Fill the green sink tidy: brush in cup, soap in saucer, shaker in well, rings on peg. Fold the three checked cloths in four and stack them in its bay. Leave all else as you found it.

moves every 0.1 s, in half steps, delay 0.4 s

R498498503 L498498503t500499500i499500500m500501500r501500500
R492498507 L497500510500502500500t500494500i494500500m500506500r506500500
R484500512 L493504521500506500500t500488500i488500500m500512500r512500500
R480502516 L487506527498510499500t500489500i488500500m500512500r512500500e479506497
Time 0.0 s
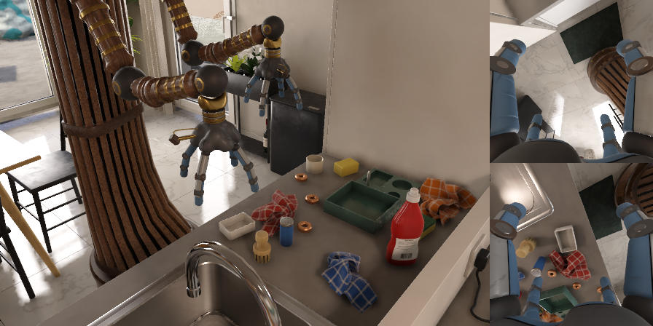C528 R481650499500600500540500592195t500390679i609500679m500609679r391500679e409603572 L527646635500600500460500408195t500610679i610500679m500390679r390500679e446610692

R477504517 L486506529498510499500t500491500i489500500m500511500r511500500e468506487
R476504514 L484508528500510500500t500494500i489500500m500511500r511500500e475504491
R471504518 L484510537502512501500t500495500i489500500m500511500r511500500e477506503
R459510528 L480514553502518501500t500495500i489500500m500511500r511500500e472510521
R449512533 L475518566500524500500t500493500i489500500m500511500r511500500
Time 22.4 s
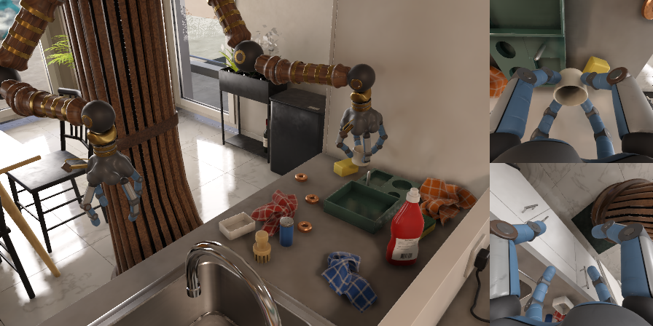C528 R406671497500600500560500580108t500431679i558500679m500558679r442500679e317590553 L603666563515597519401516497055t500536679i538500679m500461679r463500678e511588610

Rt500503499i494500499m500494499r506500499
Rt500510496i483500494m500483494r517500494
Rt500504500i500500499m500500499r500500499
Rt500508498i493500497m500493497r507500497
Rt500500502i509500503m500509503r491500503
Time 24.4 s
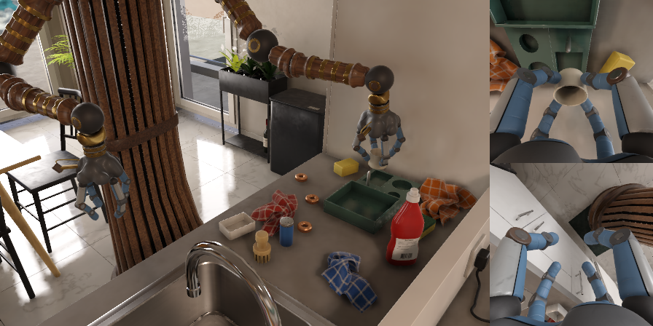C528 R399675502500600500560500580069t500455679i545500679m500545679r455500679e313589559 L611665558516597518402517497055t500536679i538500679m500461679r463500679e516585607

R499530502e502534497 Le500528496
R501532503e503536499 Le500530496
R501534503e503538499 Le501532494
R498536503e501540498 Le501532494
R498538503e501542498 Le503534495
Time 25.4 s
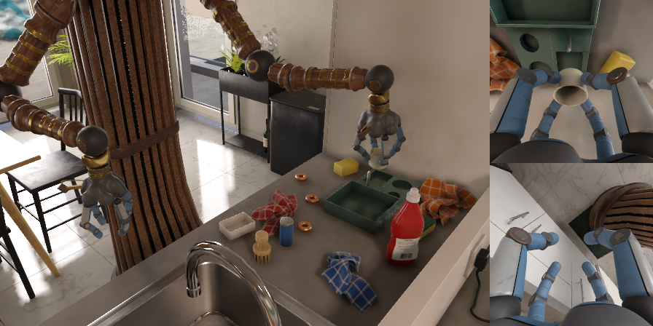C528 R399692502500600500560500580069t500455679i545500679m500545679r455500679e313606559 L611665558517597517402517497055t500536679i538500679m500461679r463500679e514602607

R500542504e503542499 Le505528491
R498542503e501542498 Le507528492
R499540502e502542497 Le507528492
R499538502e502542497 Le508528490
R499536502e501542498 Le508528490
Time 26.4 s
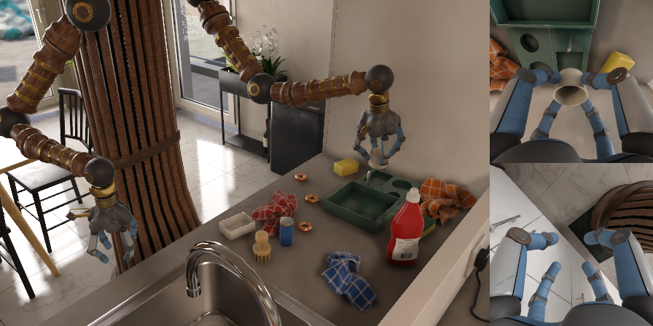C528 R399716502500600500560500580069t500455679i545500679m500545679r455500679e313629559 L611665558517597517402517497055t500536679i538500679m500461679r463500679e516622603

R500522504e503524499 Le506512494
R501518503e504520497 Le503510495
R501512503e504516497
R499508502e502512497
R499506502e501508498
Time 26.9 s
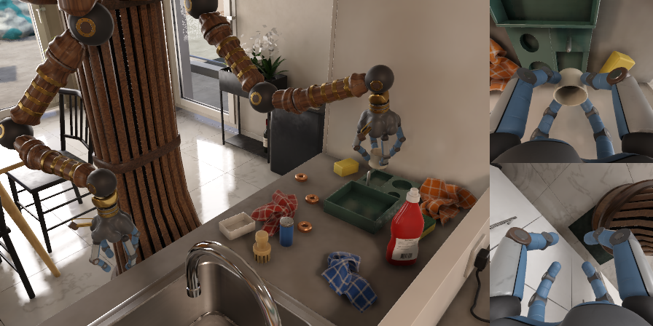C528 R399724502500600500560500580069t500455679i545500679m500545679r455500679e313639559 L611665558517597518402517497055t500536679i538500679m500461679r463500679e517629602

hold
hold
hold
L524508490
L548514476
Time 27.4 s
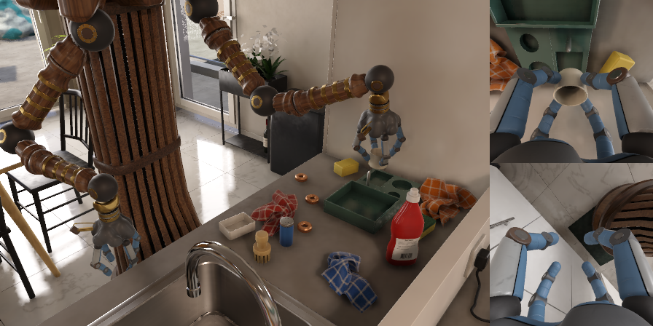C528 R399728502500600500560500580069t500455679i545500679m500545679r455500679e313643559 L611665558516597518402517497055t500536679i538500679m500461679r463500679e518631601

L556514469
L556514469
L555514471
L552514476
L533516486
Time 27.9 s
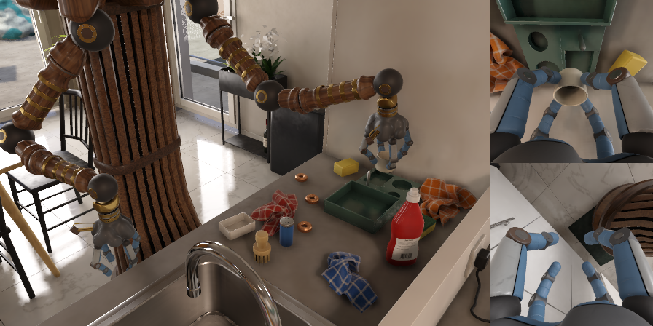C528 R399728502500600500560500580069t500455679i545500679m500545679r455500679e313643559 L620668554516597519401517497055t500536679i538500679m500461679r463500679e525622598

L511518497
L499522502
L498522503
L498514503
hold
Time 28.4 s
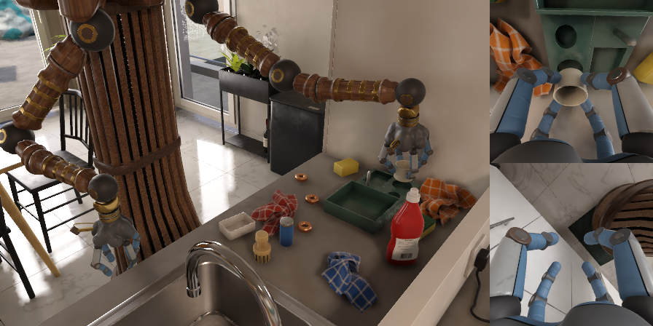C528 R399728502500600500560500580069t500455679i545500679m500545679r455500679e313643559 L630672548516597519401516497055t500536679i538500679m500461679r463500679e535607596

hold
L498502503
L499508502
L501510503m502518493r515500494
L500508504
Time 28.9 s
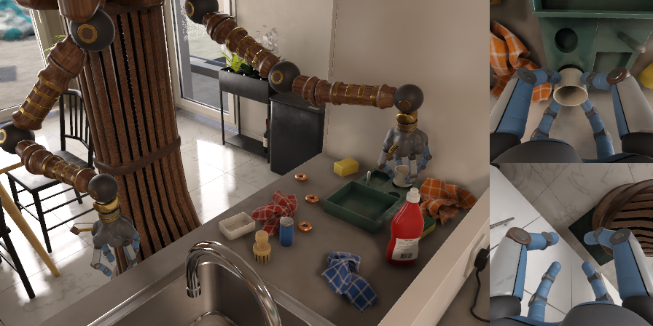C528 R399728502500600500560500580069t500455679i545500679m500545679r455500679e313643559 L630676548516597518402517497055t500536679i538500679m500461679r463500679e534609597

L498508503
L498510503
L500510504
L500510504
L498508503
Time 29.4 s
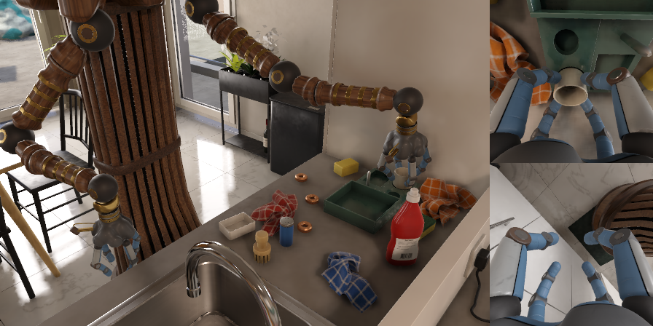C528 R399728502500600500560500580069t500455679i545500679m500545679r455500679e313643559 L630679548516597518402517497055t500536679i538500679m500461679r463500678e535609597

L498506503
L498504503
hold
hold
L498500503
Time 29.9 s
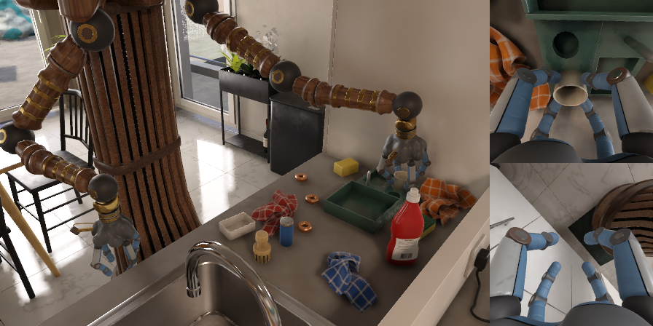C528 R399728502500600500560500580069t500455679i545500679m500545679r455500679e313643559 L630682548516597518402517497055t500536679i538500679m500461679r463500678e535609598

L498502503t500491496i485500494m501514495r512500496
Lt500497499i495500499m500505499r504500499
Lt500501500i501500500m500499500r499500500
Lt500501500i501500500m500499500r499500500
Lt500502500i502500500m500498500r498500500
Lt500502500i502500500m500498500r498500500
Lt500506500i506500500m500495500r494500500
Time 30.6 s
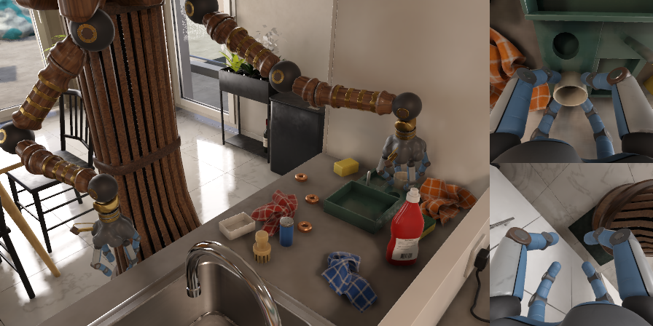C528 R399728502500600500560500580069t500455679i545500679m500545679r455500679e313643559 L630682548516597518402517497057t500537679i539500679m500461679r463500679e535609598

Lt500508500i506500500m500494500r493500500
Lm500496500
Lt500506501
Lt500504501
Lt500504501
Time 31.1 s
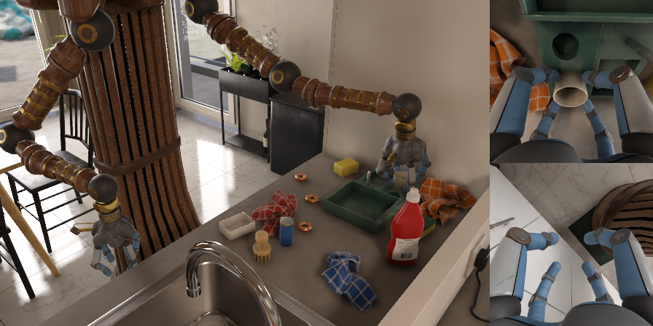C528 R399728502500600500560500580069t500455679i545500679m500545679r455500679e313643559 L630683548516597518402517497067t500542678i545500679m500455679r457500679e535609598

hold
Li502500500
Li501500500
L500498504
L500480504
L498458503
L498448503t500499500
L493448501500502500500t500498500
L471450486500510500500
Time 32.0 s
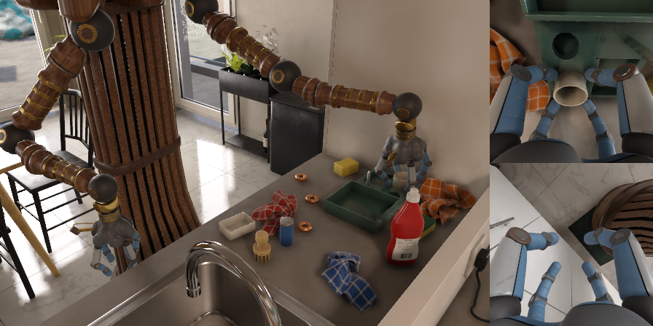C528 R399728502500600500560500580069t500455679i545500679m500545679r455500679e313643559 L630682548516597518401517497076t500548679i547500679m500453679r454500679e535609598

L448450471500518500500
L436452467502522501500
L434456466502524501500t500496500i497500500m500504500r503500500
L429474458502526501500t500494500i495500500m500506500r506500500
L423490453502528501500t500494500i495500500m500506500
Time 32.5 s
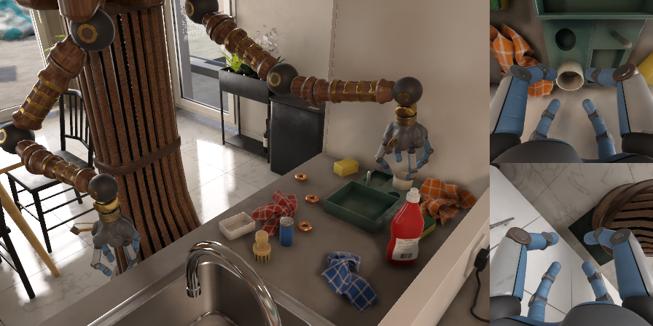C528 R399728502500600500560500580069t500455679i545500679m500545679r455500679e313643559 L626668545518597516402517503074t500547679i547500679m500453679r454500679e529614595

L422500452502528501500t500494500i495500500m500506500r506500500
L422500452500530500500i495500500
L420500451499530502500t500496499i496500499m500505498r505500499
L420500451501530503500t500499500i497500500m500501500r501500500
L422500452502530501500
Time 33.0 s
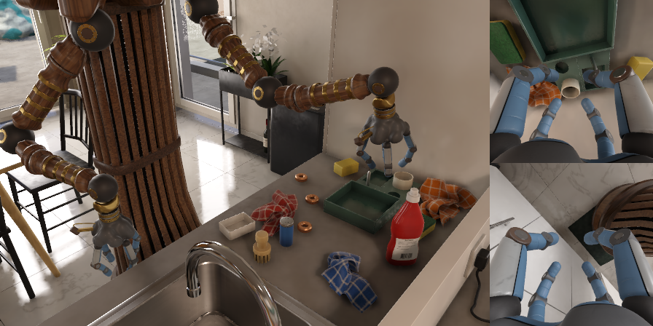C528 R399728502500600500560500580069t500455679i545500679m500545679r455500679e313643559 L609661534521597512405518525064t500542679i543500679m500458679r458500679e519621593

L422500452500528500500t500501500m500499500
L422498452499528502500
L421500453499530502500
L422500452500530500500e462506486
L422498452499530502500
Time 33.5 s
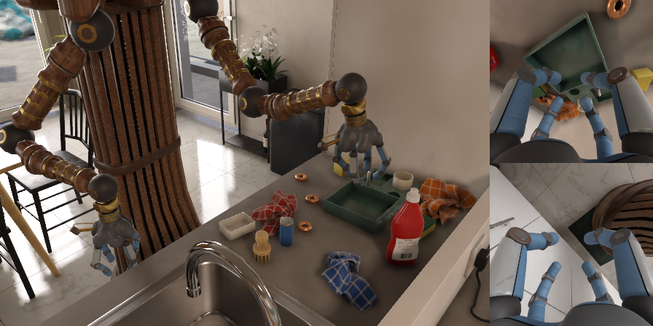C528 R399728502500600500560500580069t500455679i545500679m500545679r455500679e313643559 L584661518524597506418518554056t500537679i538500679m500462679r462500679e505630590

L422498452499530502500
L423500453500528500500
L422500452500528500500
L422498452499530502500
L422498452499530502500
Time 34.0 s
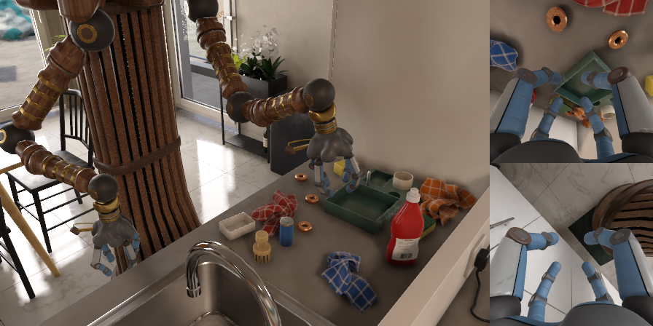C528 R399728502500600500560500580069t500455679i545500679m500545679r455500679e313643559 L564661505524597499434517573056t500538679i538500679m500462679r462500679e497632588

L422498452499530502500
L423498453499530502500
L423498453498530499500
L422498452498530499500
L422498452499530502500
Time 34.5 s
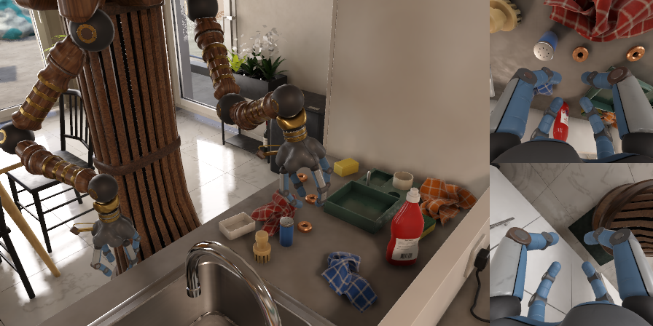C528 R399728502500600500560500580069t500455679i545500679m500545679r455500679e313643559 L542661490523597493458517589056t500538679i538500679m500462679r462500679e489632585

L423498453499530502500
L429498456499528502500
L456496473497516501500
hold
hold
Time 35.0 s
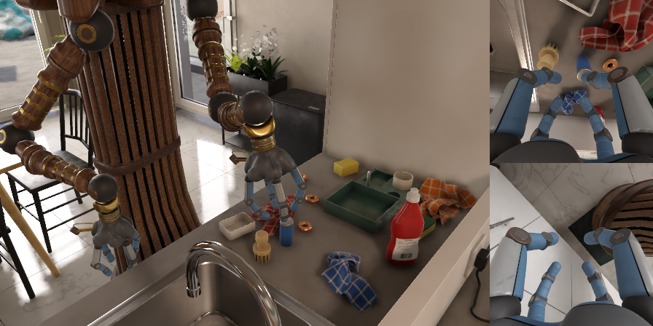C528 R399728502500600500560500580069t500455679i545500679m500545679r455500679e313643559 L520661475520597486485517597056t500538679i538500679m500462679r462500679e482628580

hold
L500498504500500500500
hold
L499518502
L500552500
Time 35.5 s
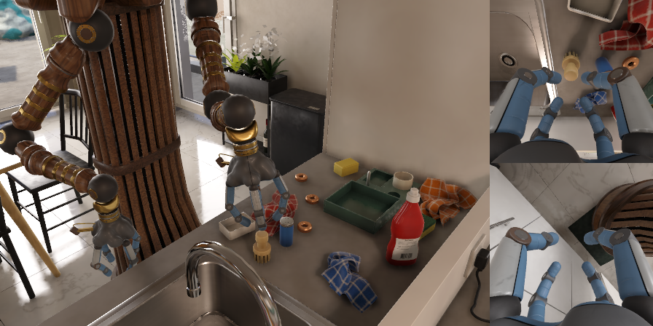C528 R399728502500600500560500580069t500455679i545500679m500545679r455500679e313643559 L510661468518597483498517598056t500538679i538500679m500462679r462500679e479626578

L502560501
L501540503
L498522503
L498520503
L500516504
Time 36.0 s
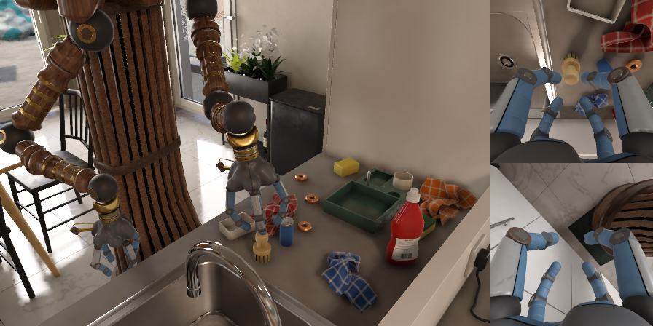C528 R399728502500600500560500580069t500455679i545500679m500545679r455500679e313643559 L510669468518597484498517599056t500538679i538500679m500462679r462500679e479628579

hold
hold
hold
hold
Lt500495500i495500500m500504500r505500500
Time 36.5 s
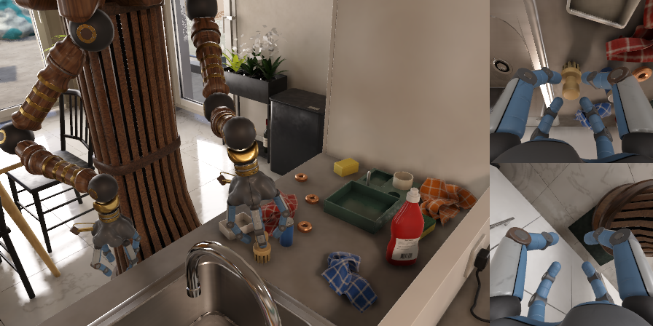C528 R399728502500600500560500580069t500455679i545500679m500545679r455500679e313643559 L510676468518597484498517599056t500538679i538500679m500462679r462500679e479629580

hold
Lt500495500i495500500m500504500r506500500
Lt500495500i495500500m500504500r506500500
Lt500495500i495500500m500504500r506500500
Lt500495500i495500500m500504500r506500500
Lt500495500i494500500m500505500r506500500
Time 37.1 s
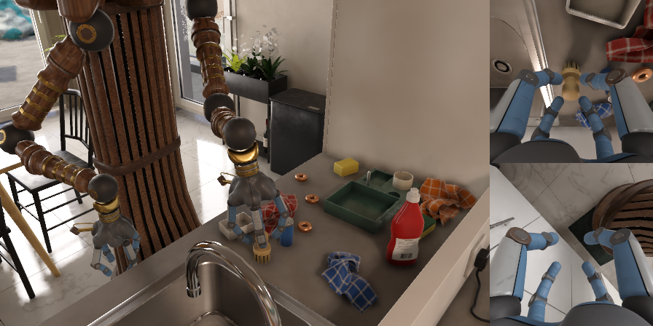C528 R399728502500600500560500580069t500455679i545500679m500545679r455500679e313643559 L510676468518597483498517598049t500534679i534500679m500465679r466500679e479630580

Lt500495500i494500500m500505500r506500500
Lt500495500i494500500m500505500r506500500
Lt500495500i499500499m500505500r502500499
Lt500499500i497500499m500501500r503500499
Lt500496498i491500496m500506497r509500496
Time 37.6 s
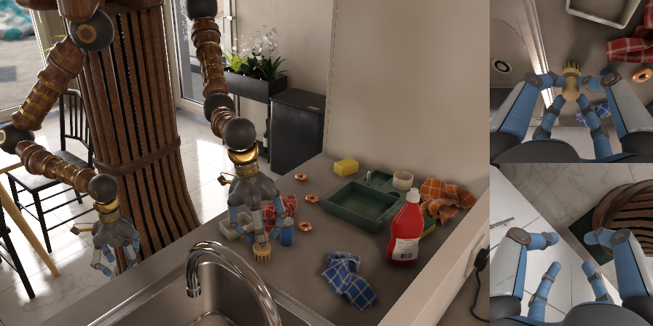C528 R399728502500600500560500580069t500455679i545500679m500545679r455500679e313643559 L510676468518597483498517598034t500525679i526500680m500472679r475500680e479630580

Lt500492495i485501493m500512494r515500493
Lt500491494i484500492m500513493r516500492
hold
Lt500492496i485500493
Lr514500493
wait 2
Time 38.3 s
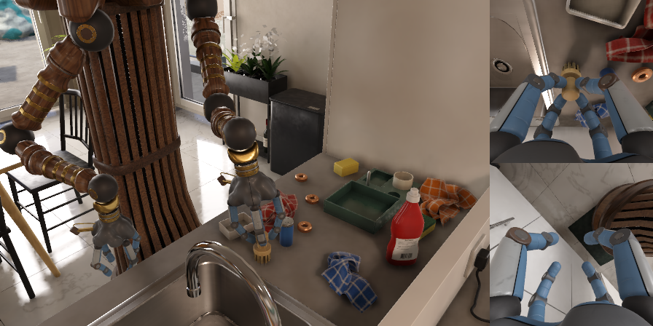C528 R399728502500600500560500580069t500455679i545500679m500545679r455500679e313643559 L510676468518597484498517599029t500523679i525500679m500474679r477500680e479630580

L499486502
L499474502
L501468503
L502466505
L506446510
L512424516e503482486
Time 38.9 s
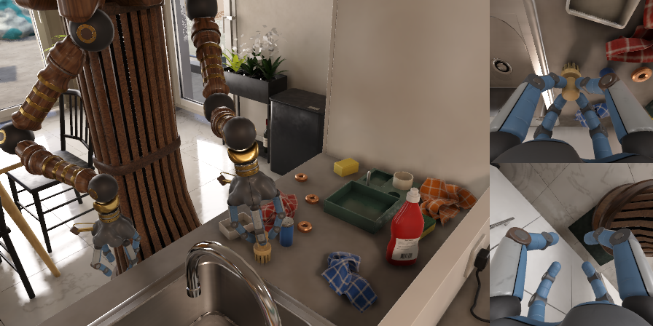C528 R399728502500600500560500580069t500455679i545500679m500545679r455500679e313643559 L510675468518597484498517599029t500523678i525500679m500475678r477500679e479629580

L514414519e504478484
L520420522502498501500t500490495i483500491m501514493r516500491
L543450533502486501500
L569482548502472501500r516500492
L582498555500466500500
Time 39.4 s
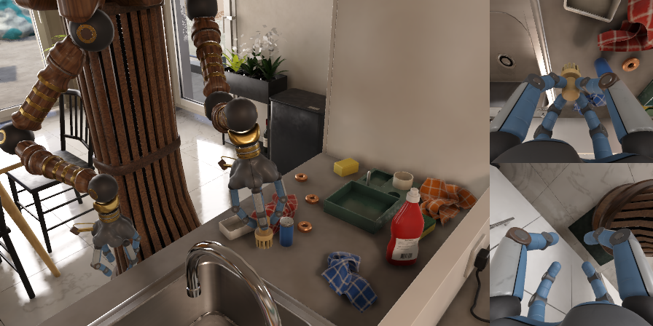C528 R399728502500600500560500580069t500455679i545500679m500545679r455500679e313643559 L512659470518597483498518598029t500523678i525500679m500475678r477500679e480626578

L583498556501466498500t500494497i487500494m500509496r511500495
L582498555501466498500t500493496i486500493m500510495r513500494
L581496552500466500500t500492497i485500493m500511495
L583498553500466500500t500491496i484500492m500512494r515500493
L583498553501466498500
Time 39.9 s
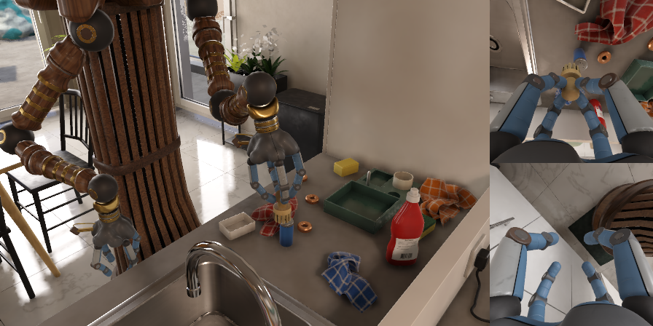C528 R399728502500600500560500580069t500455679i545500679m500545679r455500679e313643559 L526651480520597486481517597029t500523678i525500679m500475678r477500679e485627580

L580498554503468499500
L582496555502468501500t500491495i483500492m500513494
L581496552500466500500
L583496553499466497500
L582498555501466498500i483500491m500514493r516500492
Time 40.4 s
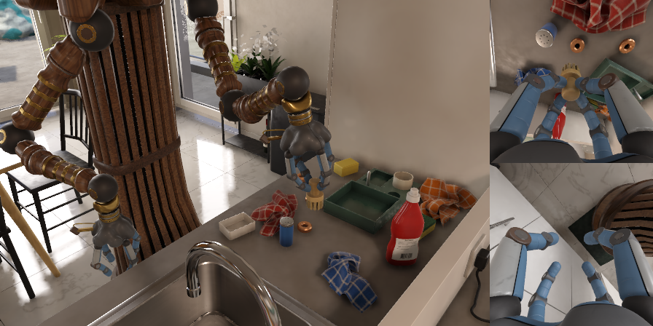C528 R399728502500600500560500580069t500455679i545500679m500545679r455500679e313643559 L550651494523597494451517585029t500523679i525500679m500475678r477500679e493628583

L580498554501466498500
L581496552501468498500
L582496555500468500500
L582498555498466499500
L582498555499466497500
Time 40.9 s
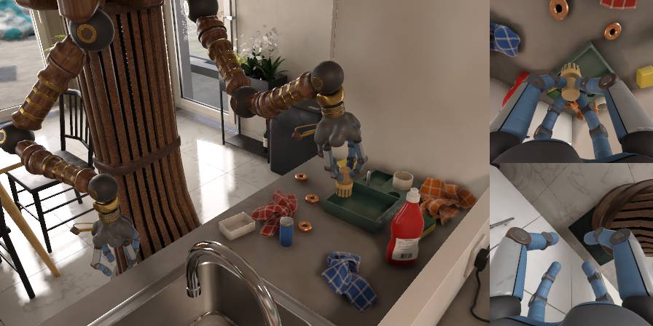C528 R399728502500600500560500580069t500455679i545500679m500545679r455500679e313643559 L573650509524597502426517565029t500523678i525500679m500475678r477500679e503625586

L581496552501468498500
L581496552500468500500
L582496555498466499500
L582496555499466497500
L583496553501468498500
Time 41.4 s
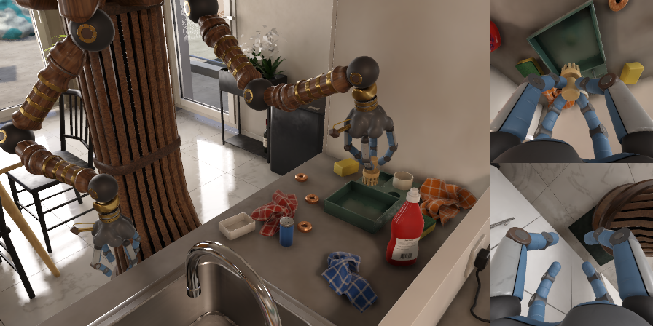C528 R399728502500600500560500580069t500455679i545500679m500545679r455500679e313643559 L598650525522597511408517535029t500523678i525500679m500475678r477500679e517617588

L576498552501470498500
L554506542498482499500
L531516531
L521520528
L519522524
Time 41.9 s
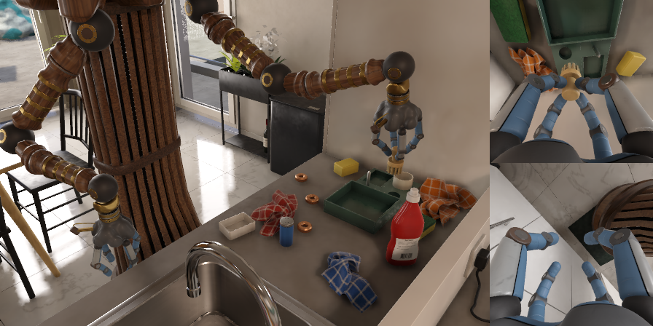C528 R399728502500600500560500580069t500455679i545500679m500545679r455500679e313643559 L619650538517597517402516506029t500523678i525500679m500475678r477500679e529606590

L512522516
L503520506
L498518503
L498518503
L498512503
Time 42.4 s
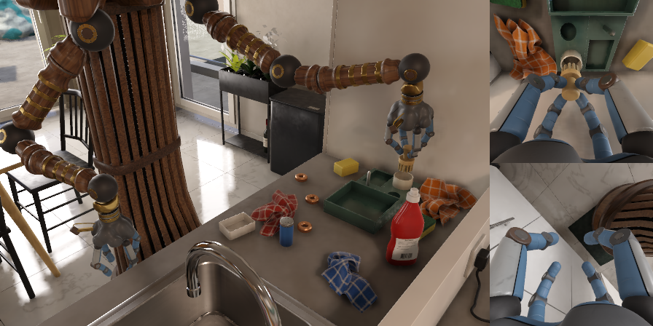C528 R399728502500600500560500580069t500455679i545500679m500545679r455500679e313643559 L630654546516597518401516498029t500523678i525500679m500475678r477500679e536603595

hold
hold
hold
L498504503
L497508505
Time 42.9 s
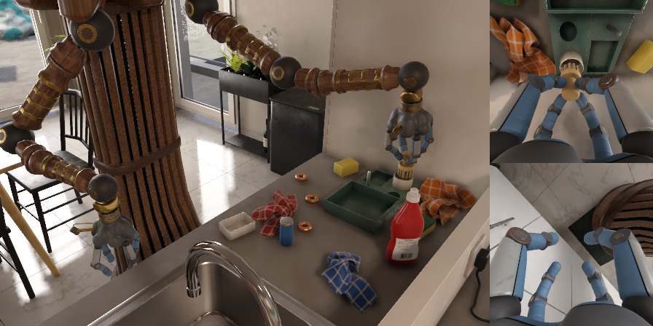C528 R399728502500600500560500580069t500455679i545500679m500545679r455500679e313643559 L630660547516597518401517498029t500523678i525500679m500475678r477500679e535605596

L497514505
L500518504
L500520504
L498520503m501514493r516499492
L498520503
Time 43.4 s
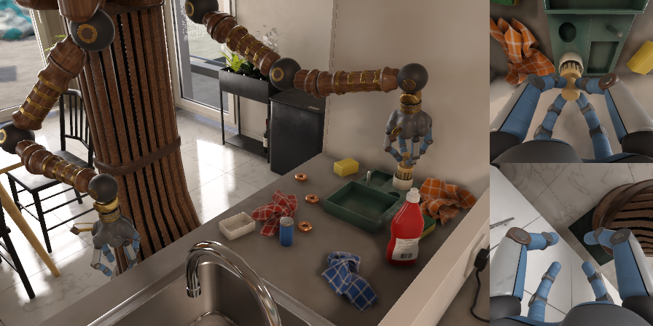C528 R399728502500600500560500580069t500455679i545500679m500545679r455500679e313643559 L630662547516597518401517499029t500523678i525500679m500475678r477500679e535606596

L501520503
L501520503
L498518503
L498514503
L498510503
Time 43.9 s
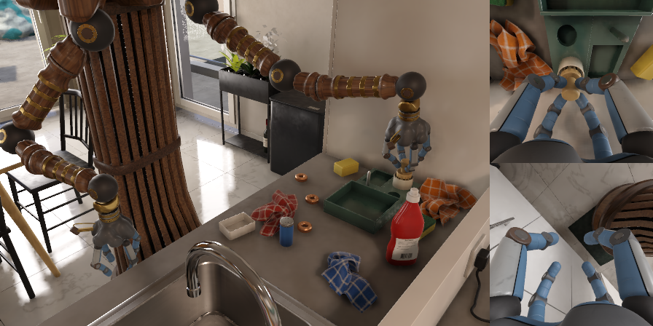C528 R399728502500600500560500580069t500455679i545500679m500545679r455500679e313643559 L630668547516597518401517498029t500523678i525500679m500475678r477500679e535607596

L500506504
L500506504
L498504503
hold
hold
